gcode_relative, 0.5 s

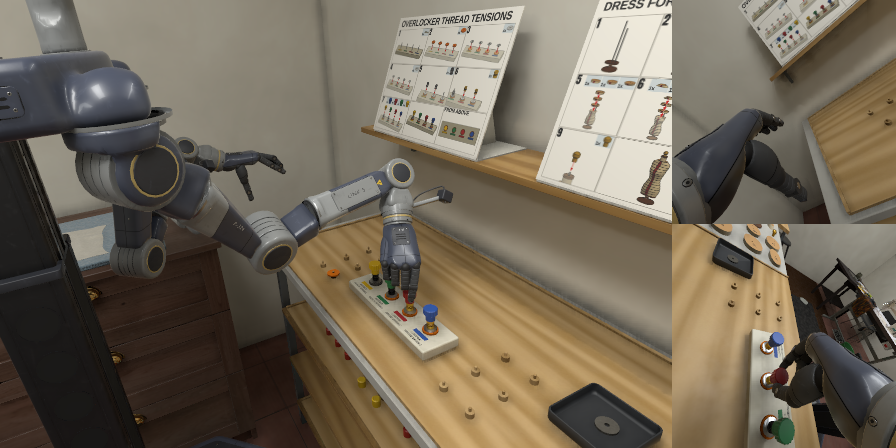R 522 -180 86, 1 0 -100, -47 -88 0, 13, tips 14 27 124, 16 64 125, 6 45 63, -10 43 56, -22 42 51. L 398 352 201, 50 0 -87, -87 0 -50, 96, tips 15 12 123, 21 -106 124, 4 -106 125, -13 -107 122, -28 -104 102. Base. Camera 93 -819 589, 36 84 -41, 90 -43 -8

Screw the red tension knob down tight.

T1 G91 G1 X-0.3 Y0.7 Z-0.5 A0.3 B0.0 C-6.6 S0.0
